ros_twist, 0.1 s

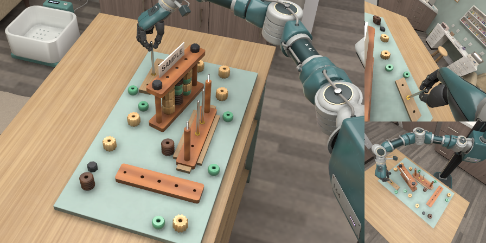R 406 -715 152, 0 0 -100, 100 4 0, 4, tips 15 37 125, 24 57 126, 6 57 125, -10 40 66, -21 39 60. Base. Camera 553 494 1064, -14 -68 -72, -98 20 0

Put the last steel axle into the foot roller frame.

twist: {linear: {x: 0.000, y: 0.000, z: 0.000}, angular: {x: 0.00, y: 0.00, z: 0.00}}
gripper: {position: 0.000}
thumb: {thumb_x: 0.000, thumb_y: 0.016, thumb_z: 0.000}
index: {index_x: 0.000, index_y: -0.016, index_z: 0.000}
middle: {middle_x: 0.000, middle_y: -0.017, middle_z: 0.000}
ring: {ring_x: 0.000, ring_y: 0.000, ring_z: 0.000}
little: {little_x: 0.000, little_y: 0.000, little_z: 0.000}
cmd_vel: {linear: {x: 0.000, y: 0.000}, angular: {z: 0.00}}
